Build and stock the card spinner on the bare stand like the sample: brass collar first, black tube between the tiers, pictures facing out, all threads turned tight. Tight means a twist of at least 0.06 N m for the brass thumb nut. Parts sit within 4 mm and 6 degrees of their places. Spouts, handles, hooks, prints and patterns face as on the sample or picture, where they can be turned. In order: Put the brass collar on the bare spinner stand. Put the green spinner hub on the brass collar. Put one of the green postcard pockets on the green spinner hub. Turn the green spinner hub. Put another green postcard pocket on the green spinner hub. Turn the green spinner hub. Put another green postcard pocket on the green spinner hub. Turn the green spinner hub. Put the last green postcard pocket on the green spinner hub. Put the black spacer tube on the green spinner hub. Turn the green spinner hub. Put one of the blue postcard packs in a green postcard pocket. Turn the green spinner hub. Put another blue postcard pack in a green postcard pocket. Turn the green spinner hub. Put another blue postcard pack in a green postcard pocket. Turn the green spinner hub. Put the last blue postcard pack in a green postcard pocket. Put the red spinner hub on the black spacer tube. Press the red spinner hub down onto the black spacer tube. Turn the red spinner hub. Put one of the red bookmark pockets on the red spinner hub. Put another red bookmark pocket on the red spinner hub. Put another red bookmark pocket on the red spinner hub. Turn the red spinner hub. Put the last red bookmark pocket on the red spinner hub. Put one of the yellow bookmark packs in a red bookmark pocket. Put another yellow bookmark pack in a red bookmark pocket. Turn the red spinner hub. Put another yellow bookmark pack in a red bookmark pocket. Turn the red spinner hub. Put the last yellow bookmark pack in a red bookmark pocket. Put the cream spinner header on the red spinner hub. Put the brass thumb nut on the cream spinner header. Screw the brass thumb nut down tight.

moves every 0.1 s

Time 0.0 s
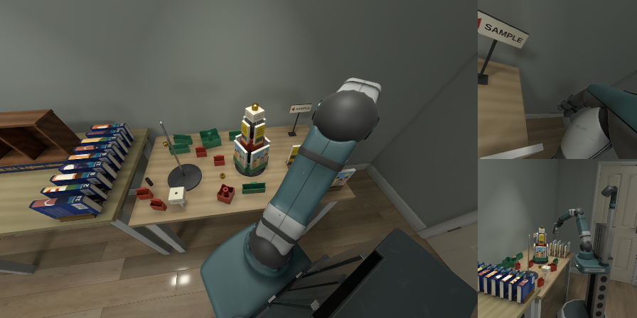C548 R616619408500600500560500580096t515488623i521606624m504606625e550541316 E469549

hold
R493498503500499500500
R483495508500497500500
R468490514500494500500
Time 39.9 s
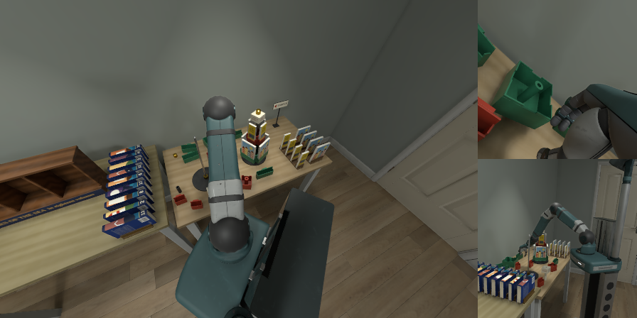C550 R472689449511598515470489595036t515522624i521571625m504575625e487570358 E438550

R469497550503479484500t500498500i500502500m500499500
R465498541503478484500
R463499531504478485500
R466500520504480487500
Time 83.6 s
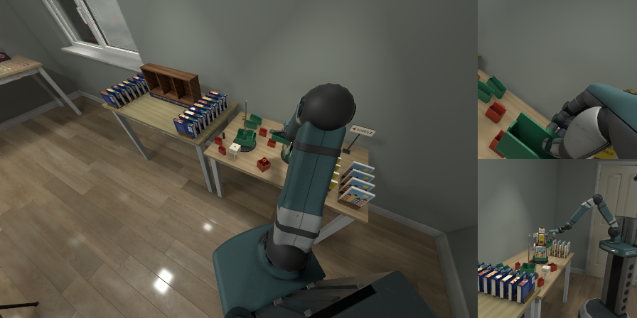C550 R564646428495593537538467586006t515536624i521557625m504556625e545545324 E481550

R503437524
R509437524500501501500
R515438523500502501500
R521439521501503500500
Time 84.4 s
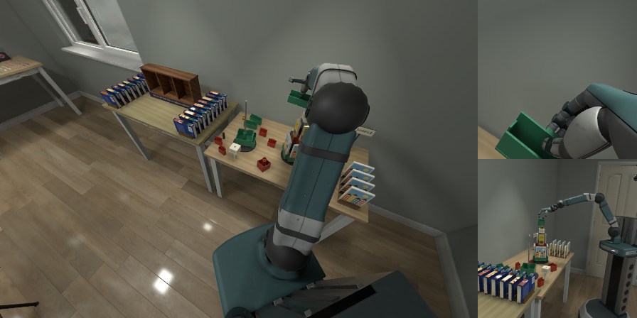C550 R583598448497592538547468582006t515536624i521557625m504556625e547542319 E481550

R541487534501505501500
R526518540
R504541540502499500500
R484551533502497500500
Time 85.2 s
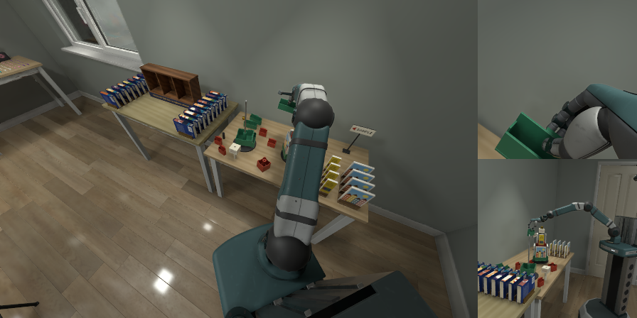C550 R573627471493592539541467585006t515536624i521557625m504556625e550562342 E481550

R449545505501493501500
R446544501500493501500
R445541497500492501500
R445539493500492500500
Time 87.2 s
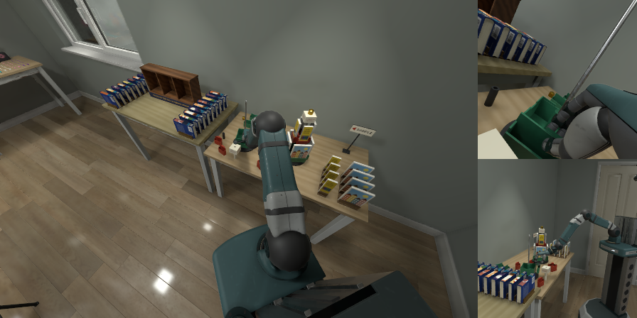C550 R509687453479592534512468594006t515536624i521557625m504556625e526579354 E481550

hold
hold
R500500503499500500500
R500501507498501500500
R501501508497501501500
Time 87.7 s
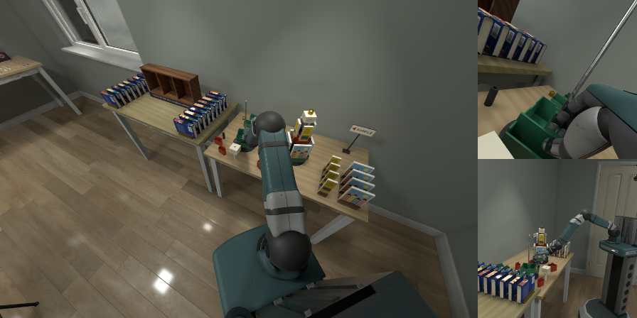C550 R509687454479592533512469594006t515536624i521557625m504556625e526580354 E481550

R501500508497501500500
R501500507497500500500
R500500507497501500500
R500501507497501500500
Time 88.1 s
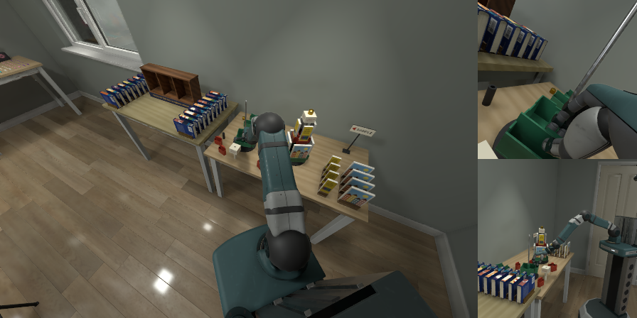C550 R509687457479593529513473595006t515536624i521557625m504556625e526582355 E481550

R501501507497501500500
R501504504
R500507502
R500509501
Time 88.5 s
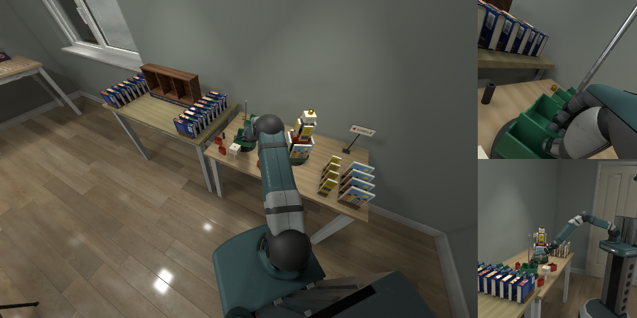C550 R509689459479594526514476596006t515536624i521557625m504556625e526584356 E481550

R500510500
R500509500
R500509500
hold
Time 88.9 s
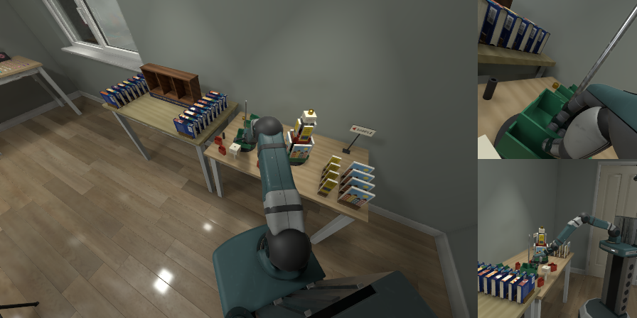C550 R509693459479594526514476596006t515536624i521557625m504556625e526587357 E481550

hold
hold
R500500501
hold
R500500500500500500500t500509497i500496498
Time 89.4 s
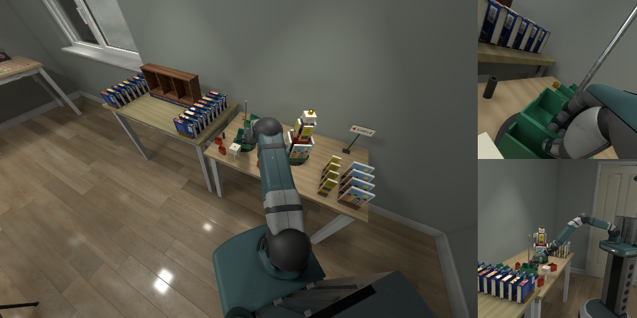C550 R509693459479594526514476596006t515535624i521557625m504556625e526587357 E481550

Rt500503499i500499499m500499499
Rt500499500i500501500m500501500
Rt500497500i500503500m500503500
Rt500495500i500505500m500505500
R500499500t500483500i500516501m500516500
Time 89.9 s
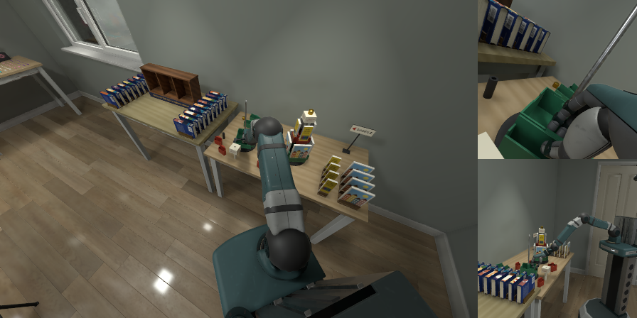C550 R509693459479594526514476596015t515530624i521562625m504560625e526587357 E481550

R500497500t500483500i500518501m500517500
R500489500m500515500
R498479498500499499500
R490471488497495496500
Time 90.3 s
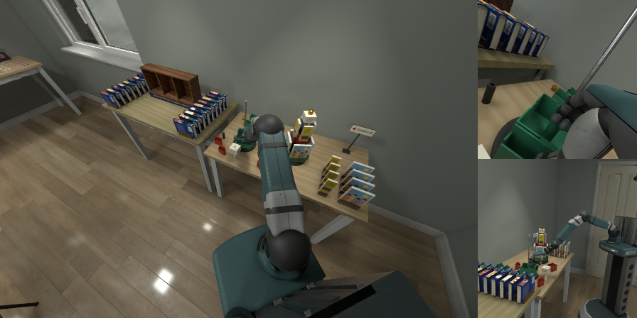C550 R508687458480594526513476596047t515516624i521578626m504578625e526584356 E481550

R481468479492490492500
R479473489488486488500
R482482507485484485500
R488491521485484485500
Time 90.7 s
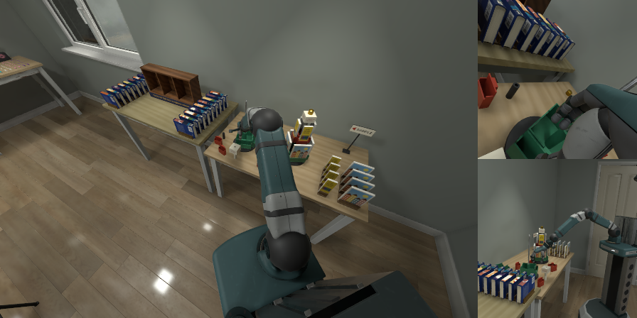C550 R501678456495600507490493599048t515515624i521578626m504578625e522576352 E481550

R494496524486485487500
R500503518486485487500
R503511508486485488500
R504520498488487491500
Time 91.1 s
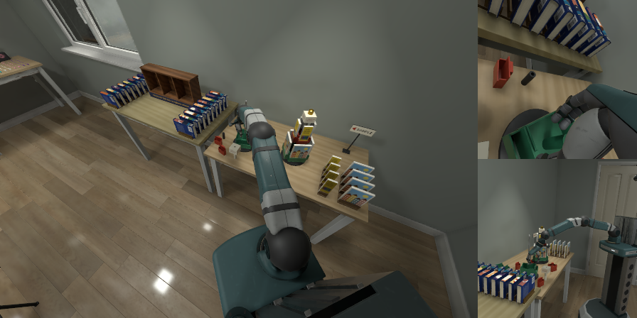C550 R502680461513598487470516594048t515515624i521578626m504578625e521593358 E481550

R504526491491491494500
R505527490495495497500
R505524493
R504515494500498499500
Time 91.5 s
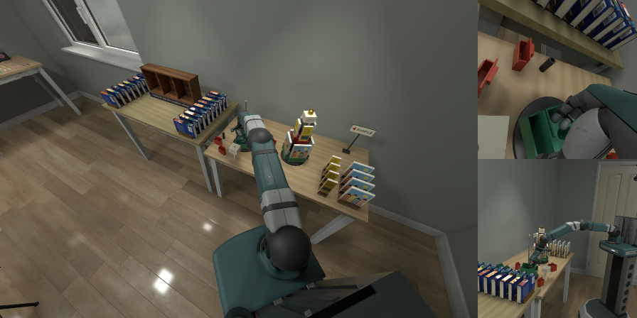C550 R504691457519597482464524590048t515515624i521578626m504578625e521601360 E481550

R503506493500496498500
R503499495501494498500
R504498496501493497500
R506499496501493497500
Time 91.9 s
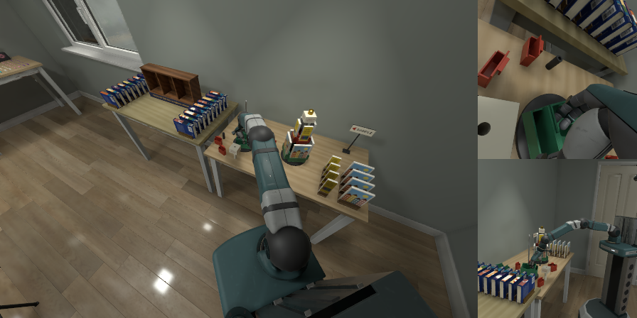C550 R506691455524596485457524587048t515515624i521578626m504578625e521598360 E481550

R506500496500493496500
R506499497500492496500
R506500497500492496500
R507500497501492496500
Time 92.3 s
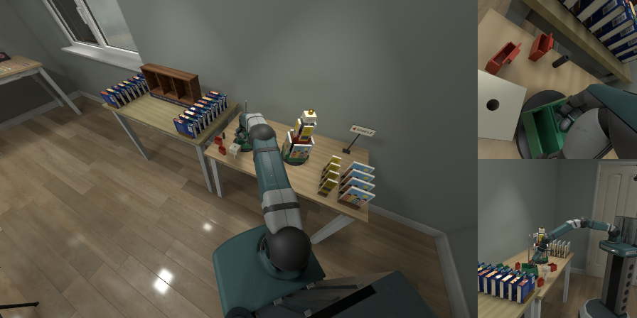C550 R509691454531594489449526582048t515515624i521578626m504578625e522596359 E481550

R507500497501492496500
R507499498500492496500
R507499499500493496500
R507500499500493496500
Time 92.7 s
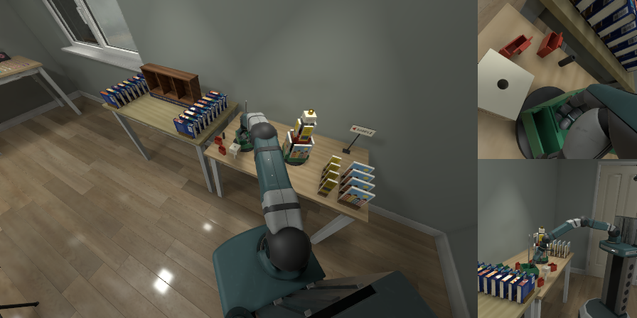C550 R512691454537593493442529576048t515515624i521578626m504578625e523594359 E481550

R507500499500492496500
R507499499501492496500
R507499499501492496500
R508500500500492496500
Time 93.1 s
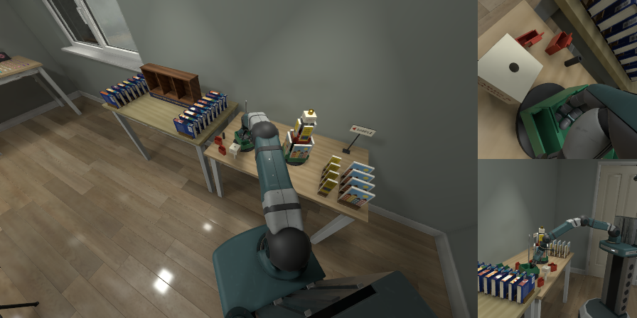C550 R515691454543590499435531569048t515515624i521579626m504578625e524593359 E481550

R508500501500493496500
R507500501500493496500
R507499500500492496500
R507499501501492496500
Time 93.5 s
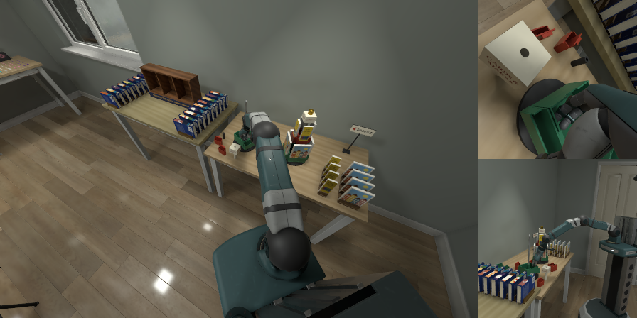C550 R518690454548588504429535561049t515515624i521579626m504578625e525593359 E481550

R507499502501492496500
R507499502500492496500
R507499502500493496500
R507500503500493496500
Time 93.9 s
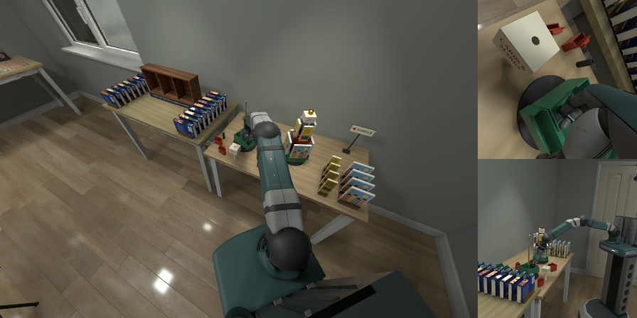C550 R521690455551585510425539554049t515515624i521579626m504578625e526593359 E481550

R507500503500492496500
R507500503501492496500
R507499503501492496500i501499499
R507499504500492496500
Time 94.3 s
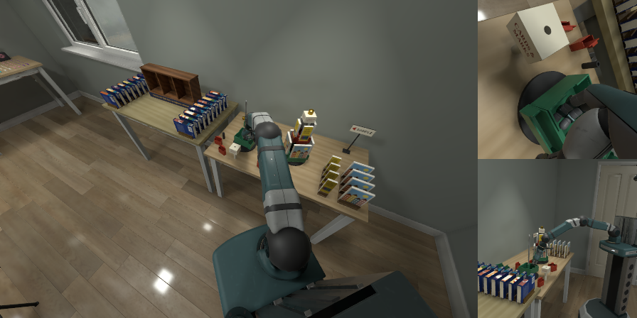C550 R524690457555582517421543545049t515515624i521579625m503579625e526594359 E481550

R506500504500493496500m501500500
R506500504500493497500
R504498503500494497500
R497492500500495498500m500499500
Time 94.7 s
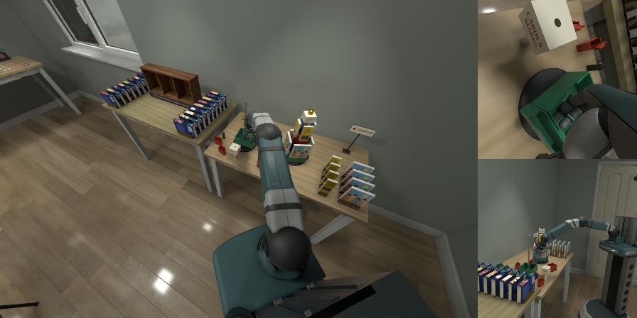C550 R526689459556579523420546537049t515515624i522579625m504580625e527595360 E481550

R490485497500497499500i499498501
R487482496500498500500i499499501
R489486496500498500500
R494492499i500501500
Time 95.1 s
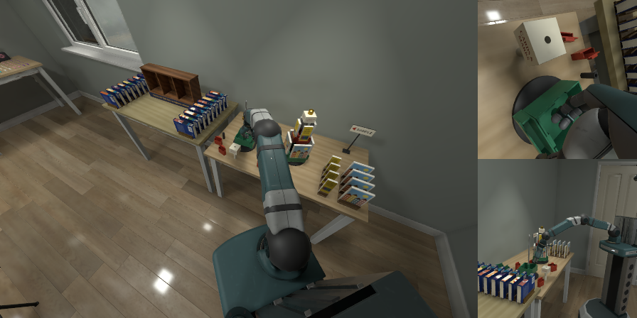C550 R521683457556579525419547534048t515515624i521578626m504579625e525590358 E481550

hold
R500500500
hold
R500498499
R498491497
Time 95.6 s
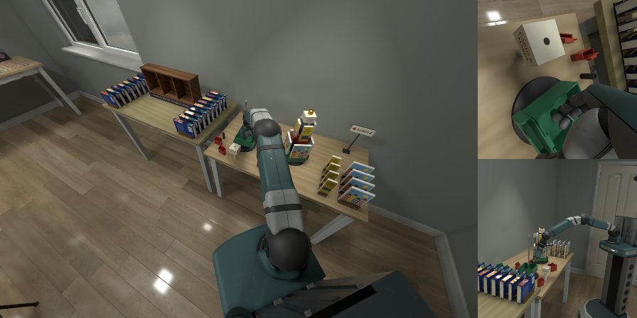C550 R521683457556579525419547534049t515515624i521578626m504578625e525589358 E481550

R497481493
R501467488
R506455484
R512450482500502500500
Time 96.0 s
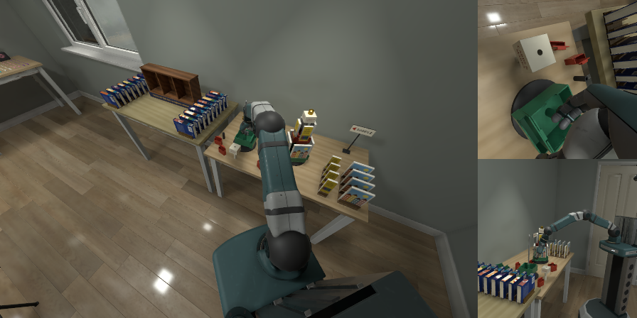C550 R522670453556579525418547534049t515515624i521579626m504578625e526577353 E481550

R515450483
R515456487499502500500
R513463491499502500500
R509473495
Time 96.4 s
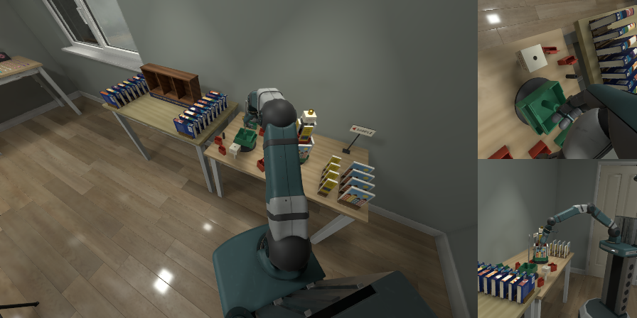C550 R527651447556579524419547537049t515515624i521578626m504578625e528564345 E481550

R505482498500501500500
R503492500
hold
R501500500
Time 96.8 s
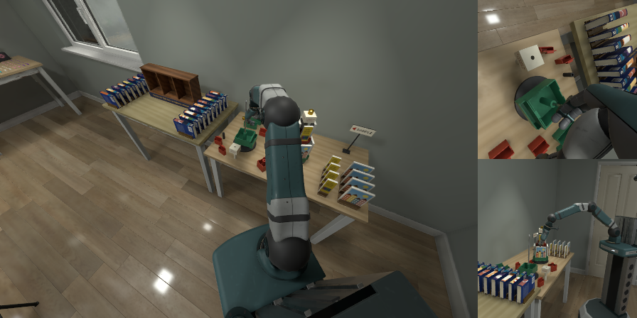C550 R529647447557579523420546537049t515515624i521579626m504578625e529562343 E481550

hold
B501500499
B507500492
B519500477
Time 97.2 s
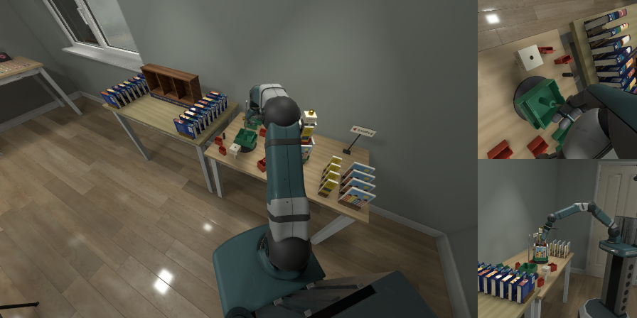C550 R529646447557579523420546538049t515515624i521579626m504578625e529562343 E481550

R500501502 B534499457
R501502503 B547497435
B556495423
R502500501 B561494418
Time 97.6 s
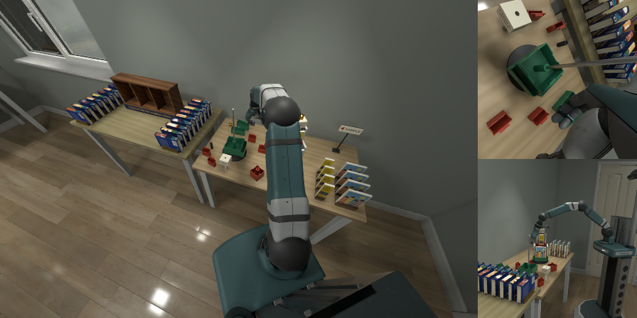C550 R529647447557579523420547538049t515515624i521579626m504578625e528562340 E481550

R501500500 B563493420
B561493425
B556494433
B546495446
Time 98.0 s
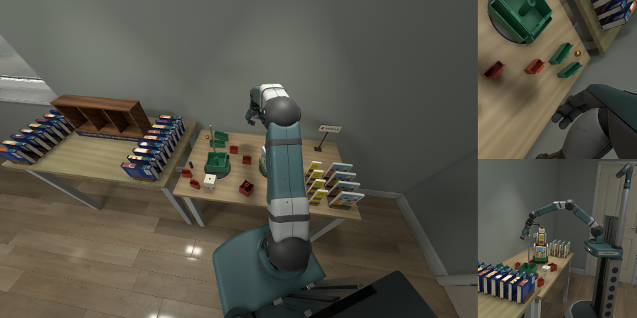C550 R529647446557579523420547537049t515515624i521579626m504578625e529562340 E481550

B535496461
R499498499 B520497479
hold
R498499498
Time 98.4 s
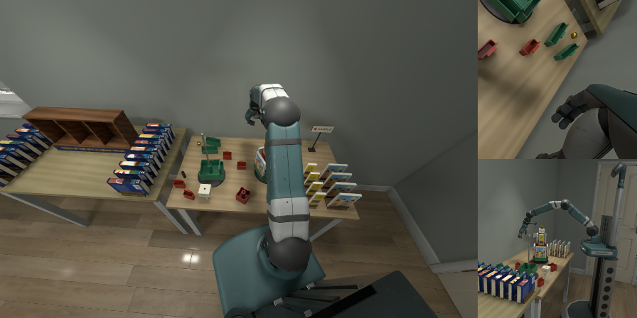C550 R529647447557579523420547537049t515515624i521579626m504578625e529562343 E481550

hold
R500501500
hold
hold
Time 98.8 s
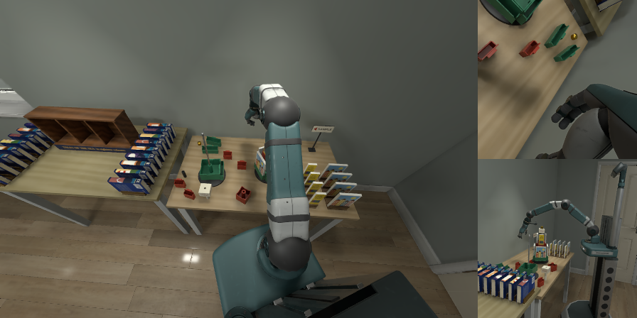C550 R529647447557579523420547537049t515515624i521579626m504578625e529562343 E481550

R491505503502504503500t500505500i500495500m500496500 B500500500
R481511509504510506500t500512500i500488500m500488500
R468519513506515510500i500488500m500488500
R458524516508519514500t500501500i500498500m500499500
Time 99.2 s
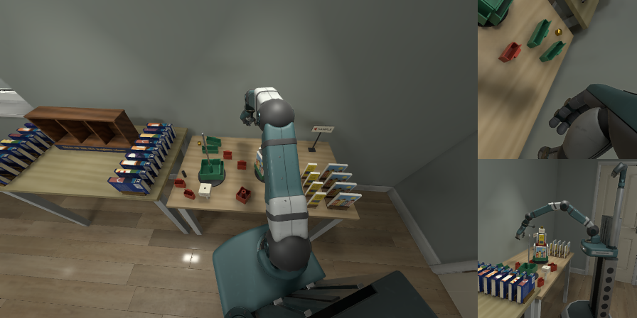C550 R519652450551584519423535553027t515525624i521567626m504567625e526565345 E481550

R452527517508522517500t501505499i500496499m500499499
R449528516508523520500t500502500i500498500m500498500
R450528514508522521500
R451527512507521521500t500499500m500501500
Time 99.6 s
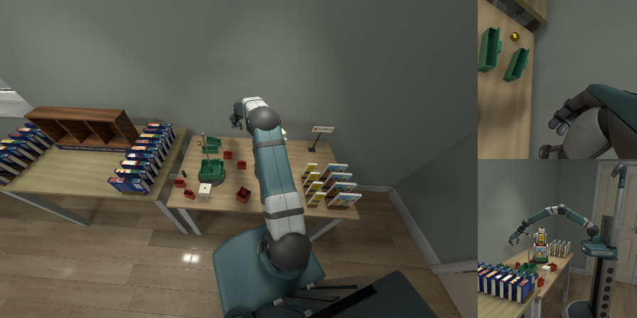C550 R498664456532594515438509578025t515526624i521566626m504567625e520573350 E481550

R453527511506520522500t501505499i500495499m500499500
R455526510506519523500t500501500i500498499m500499500
R460525509506519524500t500505500i500496499m500497500
R463524508505519524500t501509498i500495499m500496499
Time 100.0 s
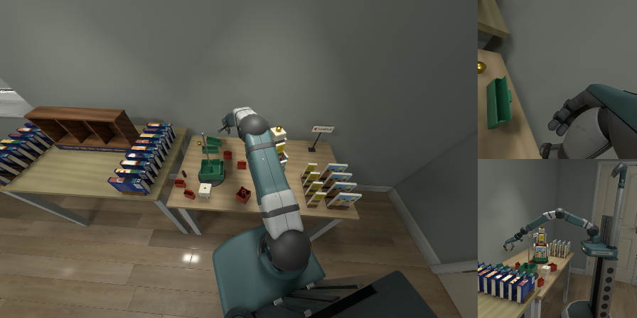C550 R480675461504599517463486592018t515530624i521562624m504565625e513582353 E481550

R467522507504518525500t500498501i500503501m500500501
R472521507503517525500t500496501m500501500
R478519507503517526500
R482518507503517526500m500501500
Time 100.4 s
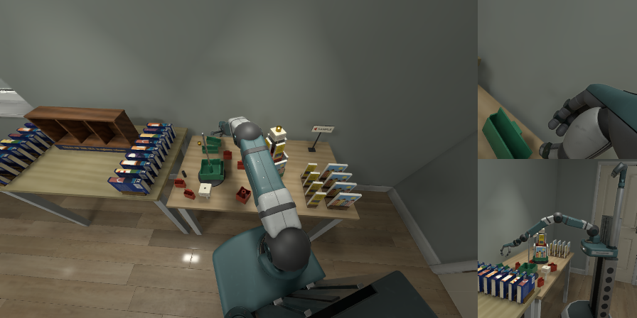C550 R468683464473594523495475597022t515529624i521565626m504565625e509591355 E481550

R488516507502516526500
R494515507502515525500
R499512507502514523500
R502510506501511520500
